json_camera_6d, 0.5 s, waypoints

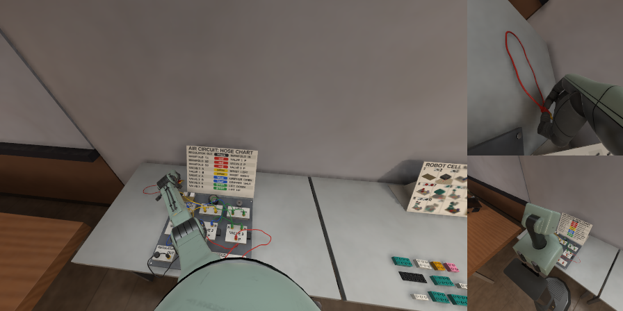R -356 184 1053, 29 45 85, -63 -58 52, 0, tips 21 41 128, 25 68 131, 8 53 78, -13 50 69. Base. Head 3 44. Camera 889, 0 -72 -70
{"arm": {"position": [-0.356, 0.184, 1.053], "rotation": [-0.724, 0.679, -0.117, -0.628, -0.580, 0.519], "gripper": 0.000, "thumb": [0.021, 0.041, 0.128], "index": [0.025, 0.068, 0.131], "middle": [0.008, 0.053, 0.078], "ring": [-0.013, 0.050, 0.069]}, "base": [0.000, 0.000, 0.000], "head": [0.053, 0.769]}

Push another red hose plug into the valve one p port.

{"arm": {"position": [-0.356, 0.177, 1.047], "rotation": [-0.723, 0.681, -0.117, -0.628, -0.577, 0.523], "gripper": 0.001, "thumb": [0.024, 0.048, 0.125], "index": [0.026, 0.061, 0.127], "middle": [0.008, 0.054, 0.075], "ring": [-0.013, 0.052, 0.068]}, "base": [0.000, 0.000, 0.000], "head": [0.053, 0.770]}
